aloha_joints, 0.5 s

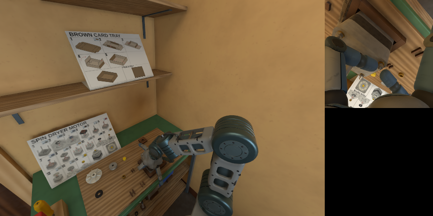R joints 57 -98 -5 137 11 25 -72, 450 35 101, 39 10 -92, -26 97 -1, 12, tips 0 -15 127, 121 0 141, 0 16 128, -123 0 139. Torso joints 581. Base. Camera 23 128 728, 80 -33 -50, -38 -93 0
[0.998, -1.702, -0.082, 2.398, 0.198, 0.442, -1.249, 0.08, 0.000, -0.015, 0.127, 0.121, 0.000, 0.141, 0.000, 0.016, 0.128, -0.123, 0.000, 0.139, 0.581, 0.000, 0.000, 0.000]

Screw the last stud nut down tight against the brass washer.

[1.112, -1.388, 0.019, 2.293, -0.315, 0.491, -2.109, 0.07, 0.000, -0.015, 0.127, 0.124, 0.000, 0.138, 0.000, 0.015, 0.128, -0.124, 0.000, 0.138, 0.581, 0.000, 0.000, 0.000]
